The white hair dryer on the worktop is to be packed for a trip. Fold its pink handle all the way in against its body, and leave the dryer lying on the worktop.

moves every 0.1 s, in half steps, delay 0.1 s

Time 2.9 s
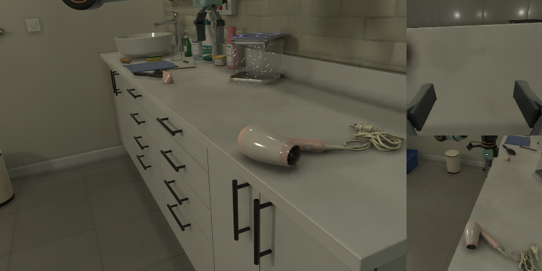C522 R502524466500600500459500591096e428488464

hold
B501496500
B504487500
B509474500
B513461500
B516451500
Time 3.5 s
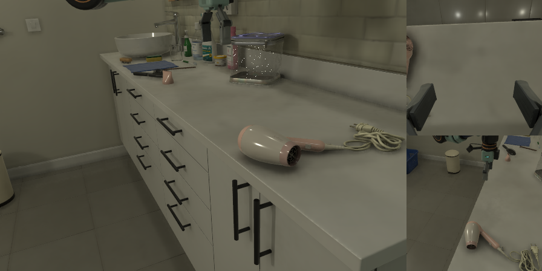C522 R509524458500600500459500591096e436488456

B518445500
B519443500
B519443500
B518446500
B515454500
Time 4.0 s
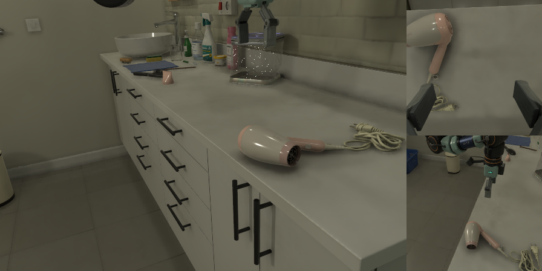C522 R531524434500600500459500591096e457488432

B512463500
B509475500
B504489500
hold
hold
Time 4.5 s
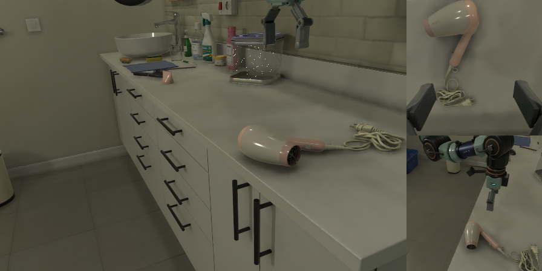C522 R539524425500600500459500591096e466488423

hold
hold
hold
R491508495504512498500
R482518490510526498500
R473530482513536498500
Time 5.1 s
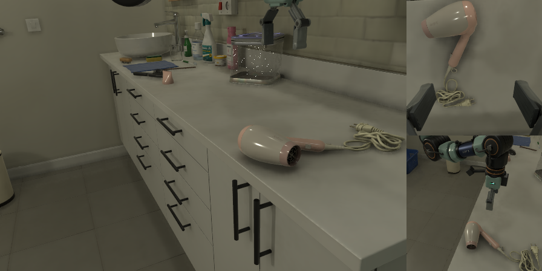C522 R538525424501600502465498594096e463490422

R470534483517544496500
R466536479520548496500
R467534480517546496500
R467534480517546496500
R469534481518546497500
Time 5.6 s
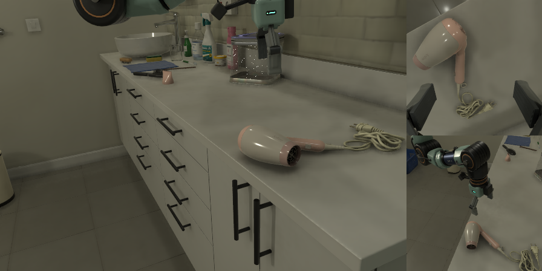C522 R529534419509598516506484598096e449498417

R468536478518548497500
R468536478517546496500
R467534480517546496500
R467534480517548496500
R468534478517546496500
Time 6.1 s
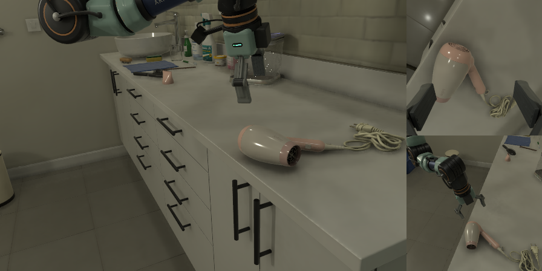C522 R520544413522594526548467582096e433504416

R470534480515546495500
R475528484512536495500
R481520489511526496500
R492510494504514498500
hold
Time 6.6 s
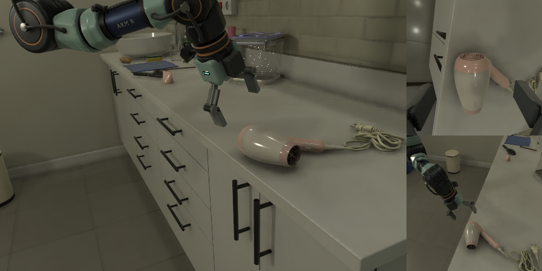C522 R514551409534590528570456556096e422506418

R500500500500500500500
hold
R503504500
R515520497
R528540492
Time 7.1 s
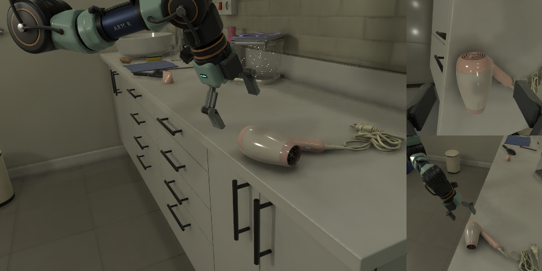C522 R514552409534590528570456556096e423506418

R538554493
R539560497
R534558500498502499500
R527548502
R516532503
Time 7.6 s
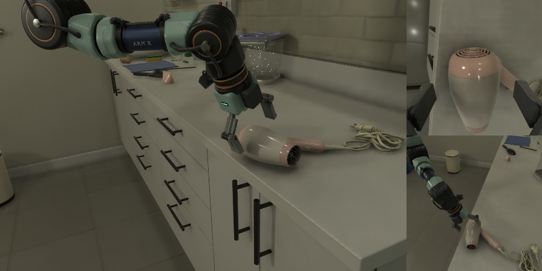C522 R524567408534590528571456555096e432504415

R512518502
hold
hold
hold
R500500500500500500460
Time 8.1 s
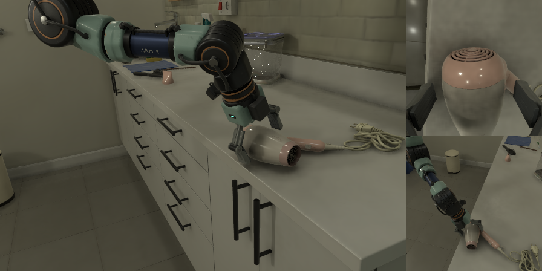C522 R526571408535590527571456555096e434503415

R500500500500500500460
R500500500500500500460
R500500500500500500460
R500500500500500500460
R498502499500500500490
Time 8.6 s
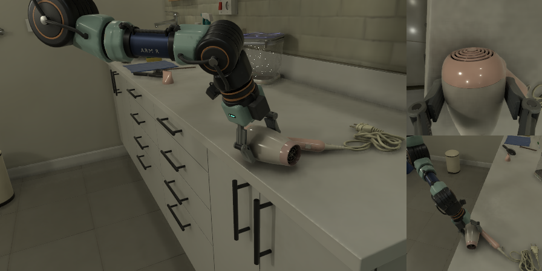C522 R526571408535590527570456555072e434503415

R498500499499500502490
R498492499489500504490
R497480500479500506500
R499474504471500507500
R500472506467500508500
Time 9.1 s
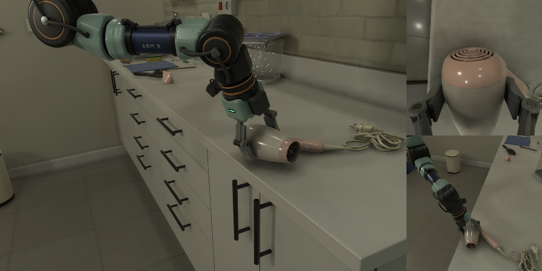C522 R525568408532593517572465560072e433504417

R499474507465502510500
R501480508465502510500
R501484511465504510500
R501484514464506511500
R503484515466506513500
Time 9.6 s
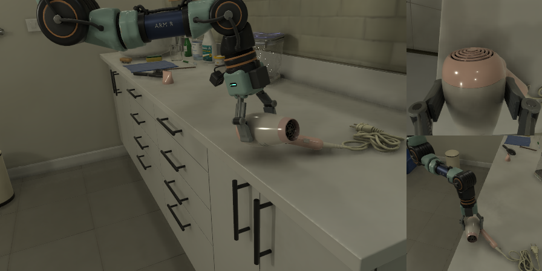C522 R525562411522596484576493565072e437503422

R503486515470506514500
R502492510482504509500
R499498504
hold
hold
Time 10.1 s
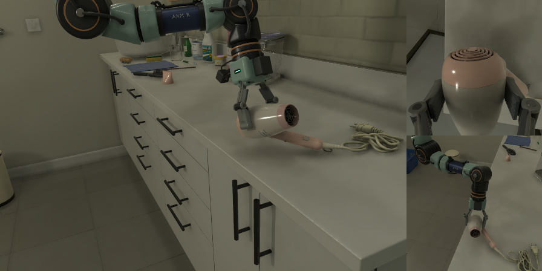C522 R525560413514593467578510562072e441501425

R504500498506496505500
R508502499512492510500
R511504499515488516500
R513504500519484518500
R513508500520482520500
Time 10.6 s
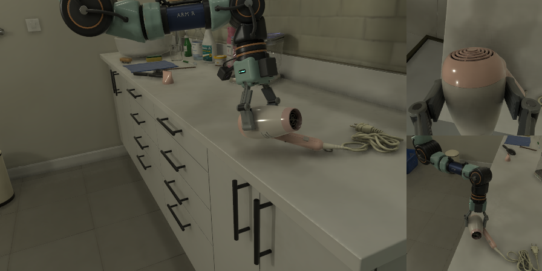C522 R527561413509597477572510569072e447499423

R514510502520480522500
R514510502520480520500
R514510502519482518500
R513510503518484516500
R512508502517488514500
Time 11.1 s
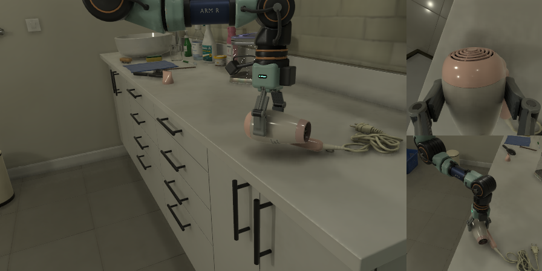C522 R531564414493600496556507583072e461491419

R512508502514490512500
R510506503512492508500
R502508501510494498500
R493512499508498491500
R491516498510502485500
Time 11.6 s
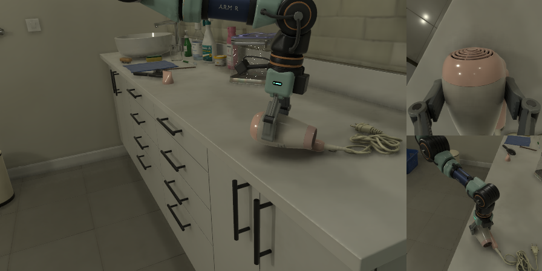C522 R533566414490599507549499587072e464489417

R494518498511502481500
R495516496510502482500
R497512497507502485500
hold
R500500500500500497500
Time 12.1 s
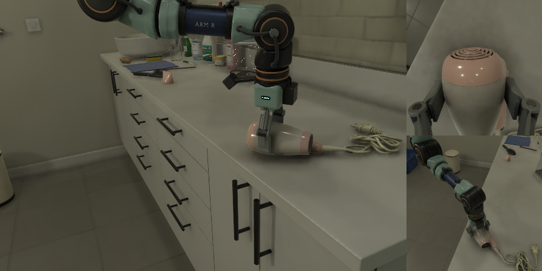C522 R532570414504599515549485586072e455495416

hold
hold
R500500500500500500524
hold
hold
hold
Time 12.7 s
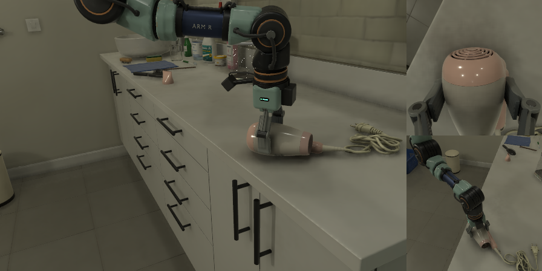C522 R532571414505599515549485586072e455495416

hold
hold
hold
hold
R500496500
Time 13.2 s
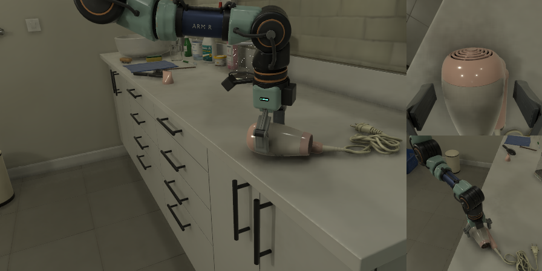C522 R532571414505599515549485586096e455495416

R500476497
R498452496
R491428498
R486412501
R479410503
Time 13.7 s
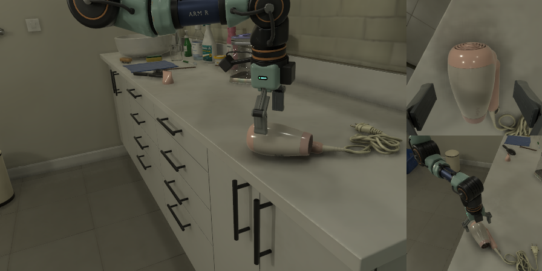C522 R530555413506599514549485586096e451497416

R476418506
R482450506
hold
hold
hold
